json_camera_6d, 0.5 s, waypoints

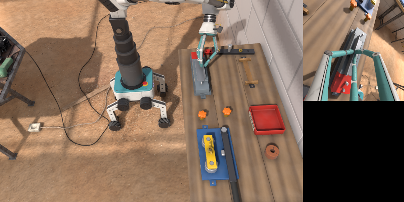R 256 -178 1285, -9 97 21, -100 -10 0, 1, tips 0 -6 197, 4 6 200, -4 6 200. Base. Camera 1865, -11 -59 -80
{"arm": {"position": [0.256, -0.178, 1.285], "rotation": [-0.019, 0.206, -0.978, -0.995, -0.096, -0.001], "gripper": 0.001, "thumb": [0.000, -0.006, 0.197], "index": [0.004, 0.006, 0.200], "middle": [-0.004, 0.006, 0.200]}, "base": [0.000, 0.000, 0.000]}

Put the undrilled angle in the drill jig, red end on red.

{"arm": {"position": [0.256, -0.177, 1.285], "rotation": [-0.017, 0.209, -0.978, -0.995, -0.096, -0.003], "gripper": 0.018, "thumb": [0.000, -0.017, 0.199], "index": [0.014, 0.008, 0.199], "middle": [-0.014, 0.009, 0.199]}, "base": [0.000, 0.000, 0.000]}
